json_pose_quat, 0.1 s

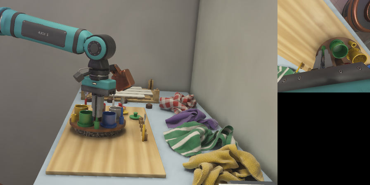R 680 -208 102, 0 0 -100, -87 50 0, 7. Camera 797 -1296 428, 2 98 -22, 100 0 7
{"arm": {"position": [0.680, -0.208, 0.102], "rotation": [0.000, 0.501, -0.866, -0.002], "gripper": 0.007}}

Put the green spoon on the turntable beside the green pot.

{"arm": {"rotation": [0.000, 0.501, -0.866, 0.002], "gripper": 0.017}}
